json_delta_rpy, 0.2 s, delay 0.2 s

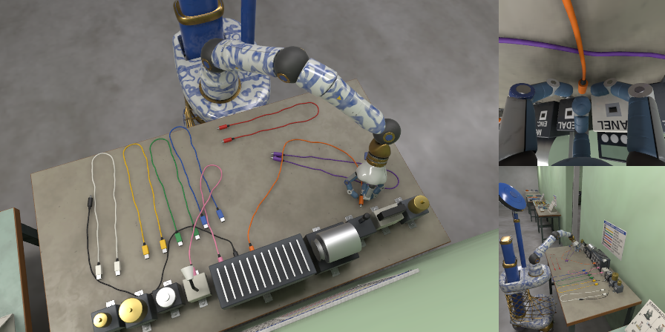R 657 291 17, 48 -25 -84, 78 57 28, 28, tips 0 -23 132, 20 11 133, 17 -10 95. Base. Camera 858 -187 1086, -37 15 -92, 33 94 2

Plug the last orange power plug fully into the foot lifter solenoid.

{"arm": {"position": {"x": 0.0, "y": -0.2, "z": -0.7}}}
